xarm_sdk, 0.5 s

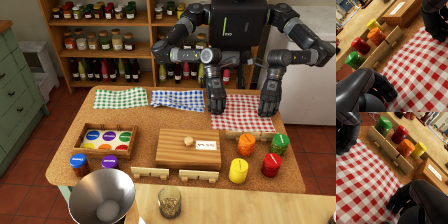R 624 -112 876, 4 1 -100, 97 23 4, 23, tips 15 29 124, 21 66 126, 4 67 125, -13 67 122, -28 69 109. L 626 69 876, 3 -1 -100, -96 29 -3, 23, tips 15 -28 124, 21 -66 125, 4 -66 125, -13 -66 122, -28 -69 110. Base. Camera 1471 -218 1590, -75 -10 -66, -10 99 -3
right.set_servo_cartesian([624.0, -111.8, 875.8, 177.7, -0.1, 103.4])
right.set_gripper_position(200)
right.move_thumb(15.1, 28.8, 124.0)
right.move_index(21.0, 66.1, 125.5)
right.move_middle(4.0, 66.7, 125.4)
right.move_ring(-12.7, 67.1, 121.8)
right.move_little(-27.6, 68.9, 108.7)
left.set_servo_cartesian([626.3, 68.9, 875.6, -178.4, 0.1, -106.7])
left.set_gripper_position(204)
left.move_thumb(14.8, -28.2, 124.5)
left.move_index(20.7, -66.4, 125.4)
left.move_middle(3.9, -66.3, 125.4)
left.move_ring(-12.8, -66.4, 121.8)
left.move_little(-27.9, -69.0, 109.6)
base.move(0.0, 0.0, 0.0)

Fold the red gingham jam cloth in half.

right.set_servo_cartesian([623.6, -112.5, 870.7, 177.9, 0.0, 103.4])
right.set_gripper_position(165)
right.move_thumb(15.0, 30.9, 123.9)
right.move_index(21.0, 63.1, 125.0)
right.move_middle(4.0, 65.2, 124.9)
right.move_ring(-12.6, 61.6, 121.8)
right.move_little(-27.6, 65.0, 108.8)
left.set_servo_cartesian([626.6, 68.7, 870.7, -178.5, 0.0, -106.6])
left.set_gripper_position(184)
left.move_thumb(15.8, -31.4, 123.5)
left.move_index(20.6, -64.1, 124.9)
left.move_middle(3.9, -65.3, 125.4)
left.move_ring(-12.8, -61.9, 121.8)
left.move_little(-28.0, -63.7, 109.6)
base.move(-0.1, 0.1, 0.0)
